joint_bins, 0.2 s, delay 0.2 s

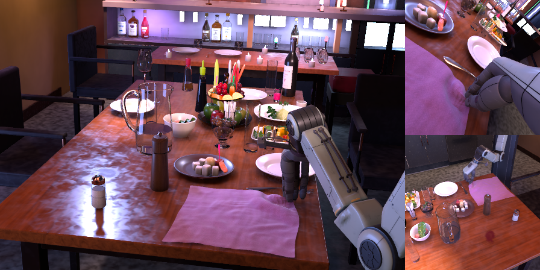R joints 21 13 111 -19 -95 26, 559 -235 33, -5 2 -100, 59 -81 -5, 0, tips 19 48 150, 27 62 151, 5 57 149, -16 58 146. Torso joints 533. Camera -129 836 639, 65 -68 -34, -72 -70 4

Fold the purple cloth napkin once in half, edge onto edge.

125 129 133 127 126 129 1 128 128 128 128 128 128 128 128 128 128 128 128 128
